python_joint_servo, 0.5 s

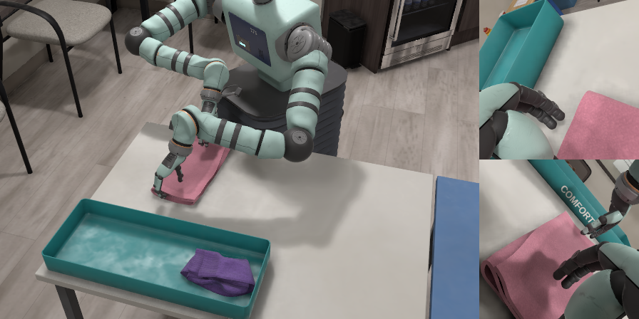R joints 88 22 -86 122 56 -99 119, 371 110 38, 11 8 -99, 81 58 14, 54, tips 13 6 105, 18 72 105, 3 72 105. L joints 56 51 -38 102 75 -104 89, 578 224 38, -14 -2 -99, -98 -14 14, 54, tips 13 -6 104, 18 -72 105, 3 -73 105. Torso joints 170. Base. Camera 1096 1226 1072, -46 -61 -64, -80 61 0
right.servo_j([1.539, 0.380, -1.501, 2.127, 0.981, -1.724, 2.081])
right.gripper.move(0.054)
right.move_thumb(0.013, 0.006, 0.105)
right.move_index(0.018, 0.072, 0.105)
right.move_middle(0.003, 0.072, 0.105)
left.servo_j([0.982, 0.897, -0.658, 1.777, 1.316, -1.823, 1.553])
left.gripper.move(0.054)
left.move_thumb(0.013, -0.006, 0.104)
left.move_index(0.018, -0.072, 0.105)
left.move_middle(0.003, -0.073, 0.105)
torso.move(0.170)
base.move(0.000, 0.000, 0.000)

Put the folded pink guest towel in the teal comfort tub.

right.servo_j([1.485, 0.358, -1.543, 2.067, 0.889, -1.667, 2.050])
right.move_index(0.018, 0.073, 0.105)
left.servo_j([0.960, 0.881, -0.661, 1.747, 1.264, -1.767, 1.516])
left.move_index(0.018, -0.073, 0.105)
